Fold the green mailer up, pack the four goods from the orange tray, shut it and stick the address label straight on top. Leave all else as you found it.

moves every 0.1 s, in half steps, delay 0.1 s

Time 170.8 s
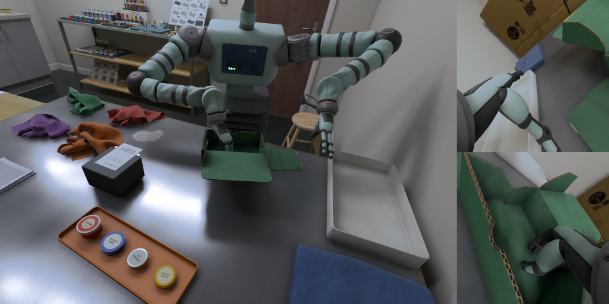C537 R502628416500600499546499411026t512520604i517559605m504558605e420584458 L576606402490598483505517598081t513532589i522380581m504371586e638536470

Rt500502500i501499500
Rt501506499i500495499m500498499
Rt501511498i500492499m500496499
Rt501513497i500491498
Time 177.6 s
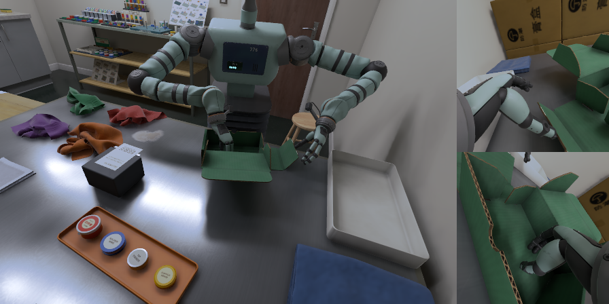C537 R502628416499600499546500411027t512519604i518558605m503559605e419583458 L565615406439578489502516599081t521510603i518410604m504410605e645565480

Rm500500501 L476478498t502498500e495508493
Rt506503500 L479466500t500498501
Ri499504501m500499500 L475464500t498498500
Ri499504500m500500499 L471468498t496498500
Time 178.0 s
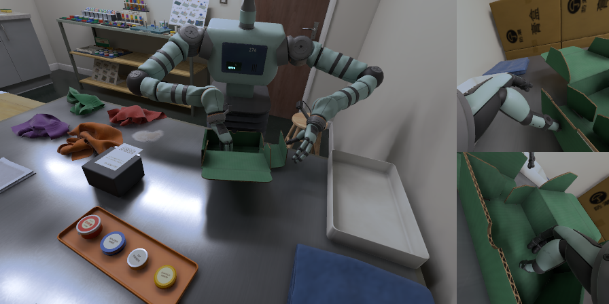C537 R502628416500600500546500411027t513520605i518559606m503559606e419583458 L558613406439578486500517598081t524509602i518410604m504410605e643569477

L470472497t495498500
L469476498t494498500
L466478499t498499500
L473484499t498498500
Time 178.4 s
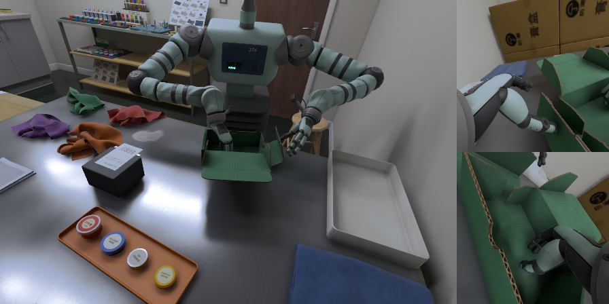C537 R502628416500600500546500411027t513520605i518560605m503559605e420583458 L550606406439578486499518598081t516508602i518410604m504410605e640570472

Lt502499500
Rt506503500
hold
L526502499500498491500t501499500
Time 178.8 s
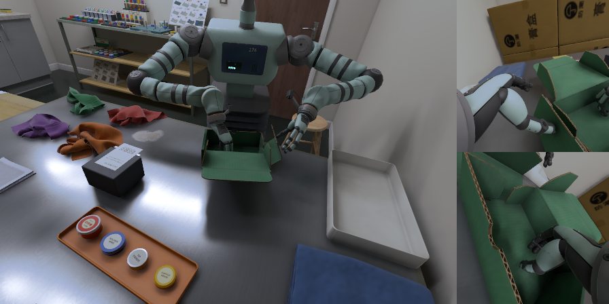C537 R502628416500600500546500411027t513520605i518560605m503559605e420583458 L548605406438578486499518598081t515507602i518410604m504410605e640570471

Ri500503501 L565506498499496477500t500499500
L582490498500494468500t498499500
Ri500503500 L576460499502494464500t498499500
Ri500503500 L551458499501496473500t502500500
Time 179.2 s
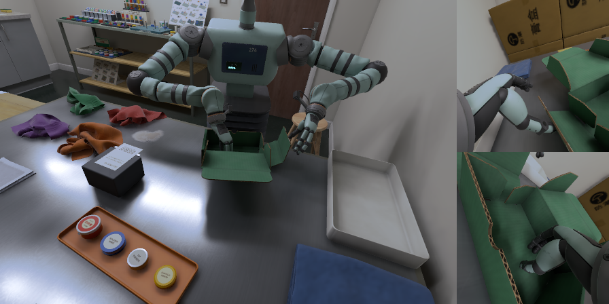C537 R502628416500600500546500411027t513520605i518559606m503559605e420583458 L562603406454587484500518598081t514506602i518410604m504410605e644557476

L519480499501498487500t499503501
Lt499504501
Rt506503500i500501501
L501498498t501502500
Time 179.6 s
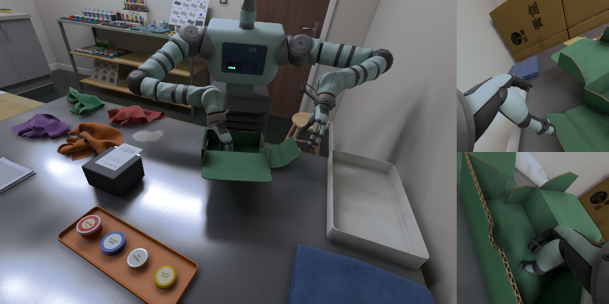C537 R502628416500600500546500411027t513520604i518560605m503559605e420583458 L567599406463591484500518598081t514509603i518410604m504410605e645554477

Lt501501500
Lt499501500
L498500499
hold
L502500501t500498501i500505502m500502500
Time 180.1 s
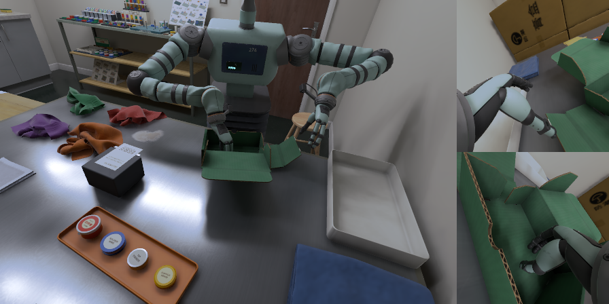C537 R502628416500600500546500411027t513519605i518559606m503559605e420583458 L567599406463591484500518598081t513511603i518410604m504410605e645554477

L517508523503510499500t500493501i500511501m500508500
L534516549507524495500t500488501i500515501m500512500
Rt506504499 L545522562510530494500t500488501m500512500
L546524565512532495500t500487500i500509500m500512500
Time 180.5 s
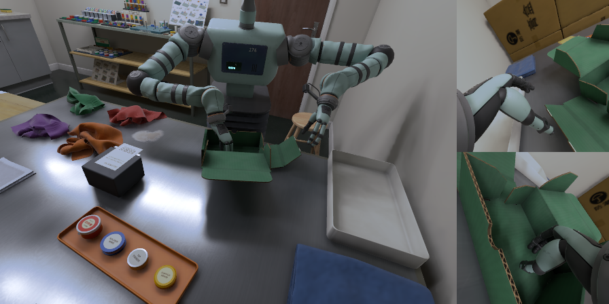C537 R502628416500600500546500411027t513519605i518559606m503559605e420583458 L571601411463592489509515598073t513505604i518421606m504417605e647549483

L534538554512532495500t500495500i500504500m500505500
L518558538509530496500t500495500i500504500m500505500
Ri500502500 L500576521508526498500t500497500i500501500m500501500
Rt503503500 L484582505506522497500t500488500i500506500m500504500
